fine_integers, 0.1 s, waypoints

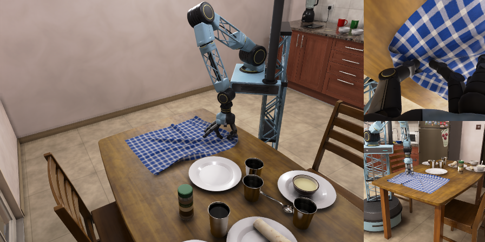R 175 399 24, 0 0 -100, 100 7 0, 21, tips 0 -23 175, 30 124 157, 0 22 178, -30 124 157. Camera 0 1835 968, 26 -83 -50, -96 -27 -5
17494,39926,2385,21399,22989,7,2124,0,-2295,17527,3034,12445,15694,0,2159,17787,-3035,12447,15701

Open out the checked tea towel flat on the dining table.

17318,39914,2340,21346,23120,79,3892,0,-3398,17654,3034,12449,15682,0,3167,17809,-3034,12419,15656
